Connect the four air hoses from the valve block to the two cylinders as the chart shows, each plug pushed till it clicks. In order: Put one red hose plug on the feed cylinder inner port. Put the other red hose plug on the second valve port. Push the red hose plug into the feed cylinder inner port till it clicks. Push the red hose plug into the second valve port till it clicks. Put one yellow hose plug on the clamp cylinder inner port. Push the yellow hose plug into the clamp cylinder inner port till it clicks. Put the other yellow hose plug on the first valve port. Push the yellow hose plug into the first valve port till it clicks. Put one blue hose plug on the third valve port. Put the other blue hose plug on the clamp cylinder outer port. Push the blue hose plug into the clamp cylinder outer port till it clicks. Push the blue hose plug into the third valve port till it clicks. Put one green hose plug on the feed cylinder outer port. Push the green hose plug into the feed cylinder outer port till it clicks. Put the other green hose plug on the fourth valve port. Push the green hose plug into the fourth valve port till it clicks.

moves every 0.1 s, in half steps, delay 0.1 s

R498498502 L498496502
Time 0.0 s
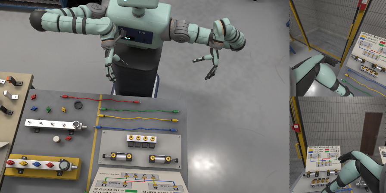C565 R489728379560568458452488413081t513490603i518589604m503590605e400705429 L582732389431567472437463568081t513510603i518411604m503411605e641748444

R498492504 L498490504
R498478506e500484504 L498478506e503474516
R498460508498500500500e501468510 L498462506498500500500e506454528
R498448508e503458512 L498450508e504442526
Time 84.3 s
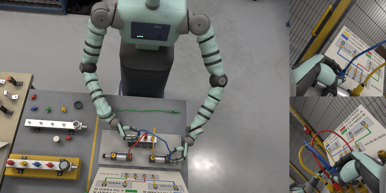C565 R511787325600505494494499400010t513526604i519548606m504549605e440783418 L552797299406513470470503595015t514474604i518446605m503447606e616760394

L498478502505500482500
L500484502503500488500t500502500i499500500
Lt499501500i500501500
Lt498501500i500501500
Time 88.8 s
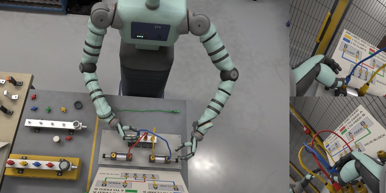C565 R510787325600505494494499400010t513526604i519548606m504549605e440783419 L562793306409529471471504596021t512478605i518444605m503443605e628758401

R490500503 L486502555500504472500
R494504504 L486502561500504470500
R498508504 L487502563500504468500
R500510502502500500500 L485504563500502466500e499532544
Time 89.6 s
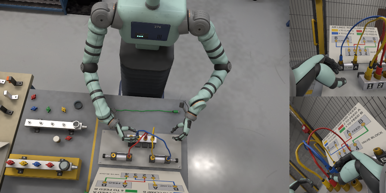C565 R510791325600505495495500400010t513526604i519548606m504549605e442784419 L558797332433570475479514597021t512478605i518444605m503443605e628775424

R504506502 L486504551502504474500
R502504502 L489504541502504478500
R502502502 L492502529501504484500
R502500502 L495500516501502492500
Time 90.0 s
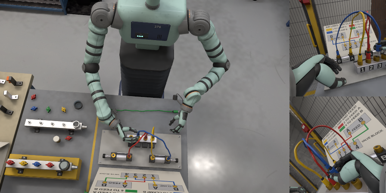C565 R511793326600505495495500400010t513526604i519548606m504549605e444785419 L556799341445580477484517597021t512478605i518444605m503443605e628777427

L498498506
hold
hold
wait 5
R500502500502500500500
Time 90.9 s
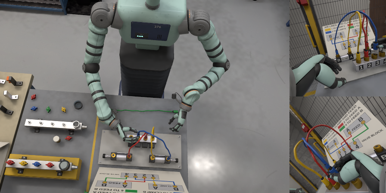C565 R511793326600505495495500400010t513526604i519548606m504549605e444785419 L556799341445581478485517597021t512478605i518444605m503443605e628777427

R500506498506500498500
R502508498506500498500
R502510500504500500500
R500510502
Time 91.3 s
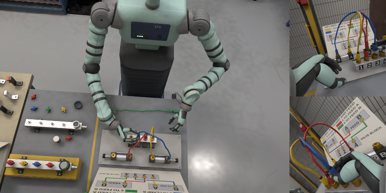C565 R511795325600505496495504400010t513526604i519548606m504549605e445785419 L556799341445581478485517597021t512478605i518444605m503443605e628777427

R500508502
R498504502
hold
R500498504
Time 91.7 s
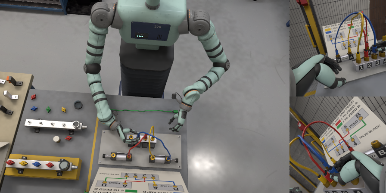C565 R511797325600505496495504400010t513526604i519548606m504549605e446785419 L556799341445581478485517597021t512478605i518444605m503443605e628777427

hold
hold
R500502502
R500504502
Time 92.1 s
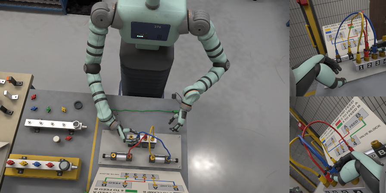C565 R511797325600505496495504400010t514526604i519548606m504549605e446785419 L556799341445581478485517597021t512478605i518444605m503443605e628777427

R500506504
R500508504
hold
R500502502
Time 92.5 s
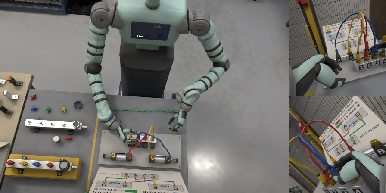C565 R511798325600505496495504400010t514526604i519549606m504550605e447785419 L556799341445581478485517597021t512478605i518444605m503443605e628777427

hold
hold
Rt502517494i498488495m500495498
R500498502t501506499i499496499m500498500
R500496502t500499500i500501500m500501500
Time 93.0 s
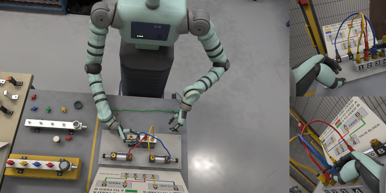C565 R511798325600505496495504400011t514526604i519549606m504550605e447785419 L556799341445581478485517597021t512478605i518444605m503443605e628777427

R500494504500500502500t500499500i500501500m500501500
R500488504501500510500t500498500i500502500m500502500
R498478504501498520500t500498500i500502500m500502500
R498474504500498524500t501496500i500503500m500504500
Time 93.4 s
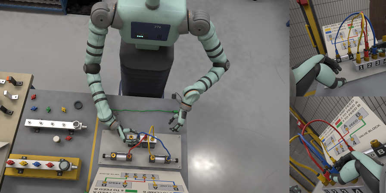C565 R511797325599511496495505400015t514524604i519551606m504552606e441783417 L556799341445581478485517597021t512478605i518444605m503443605e628777427

R498476504500500522500t500497500
R496484504501500514500t500499500i500505500
R498492504t499501500i499503500
Rt499502500i499502499
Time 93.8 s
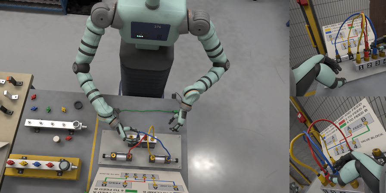C565 R511794325597524496495504400022t514521604i519555606m504555605e432776413 L556799341445581478485517597021t512478605i518444605m503443605e628777427

hold
Rt499503500i499494500m499497500
R498496502t499505500i500495500m499495500
Ri500495500m500495500
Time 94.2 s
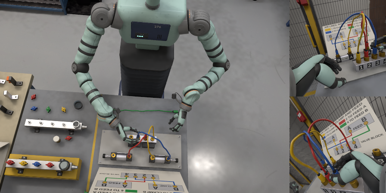C565 R511794326597524496495504400016t513524605i518552606m503553606e432776413 L556799341445581478485517597021t512478605i518444605m503443605e628777427

R498496504500502500500t500505500i500493500m500494500
Rt500505500i500494500m500499500
Rt500500499i500494500
Rt500503499i500496499m500496498
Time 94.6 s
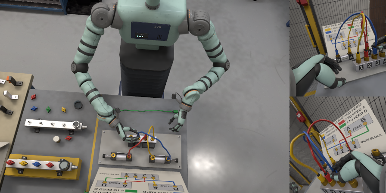C565 R510794326597524495494505400010t513527605i518547606m503552606e431775413 L556799341445581478485517597021t512478605i518444605m503443605e628777427

R502496502t501509497i499494497m500494497
Rt501513496i499493496m500493497
R502500500i499493497
R504502500
